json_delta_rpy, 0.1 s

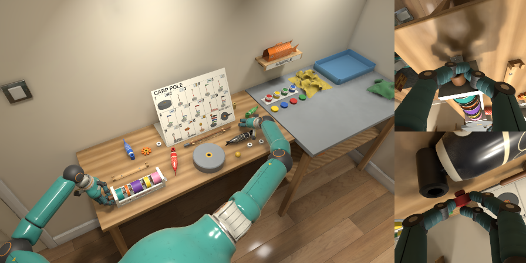R 597 -727 36, 71 -12 -69, 39 89 24, 11, tips 0 -15 143, 12 22 147, -12 6 141. L 524 62 44, -4 -34 -94, 95 -31 7, 2, tips 0 13 144, 12 6 140, -12 -20 147. Base. Camera -224 57 1151, 59 -34 -73, -50 -87 0

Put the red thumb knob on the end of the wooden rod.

{"right": {"position": {"x": -1.6, "y": 7.0, "z": 16.8}, "rotation": {"roll": 2.3, "pitch": 0.9, "yaw": -0.8}, "grip": 0.00, "index": {"index_x": 0.0, "index_y": -1.4, "index_z": -0.8}, "middle": {"middle_x": 0.0, "middle_y": 3.6, "middle_z": 2.5}}, "left": {"grip": 0.00}}
